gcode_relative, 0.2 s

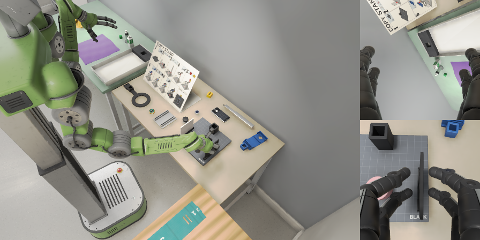R 610 -338 113, 63 11 -77, 22 -98 4, 26, tips 18 -21 146, 18 21 147, -18 21 147, -18 -20 146. L 387 444 440, 61 10 -79, -76 38 -53, 126, tips 18 74 147, 18 -74 147, -18 -74 147, -18 74 147. Base. Camera 113 -837 1203, 32 53 -79, 86 -52 0

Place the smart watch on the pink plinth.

T1 G91 G1 X0.8 Y8.7 Z34.8 A0.1 B0.2 C1.9 S51.0
T1 M100 (thumb) 0.0 -6.7 0.0
T1 M100 (index) 0.0 7.1 0.0
T1 M100 (middle) 0.0 7.2 0.0
T1 M100 (ring) 0.0 -6.8 0.0
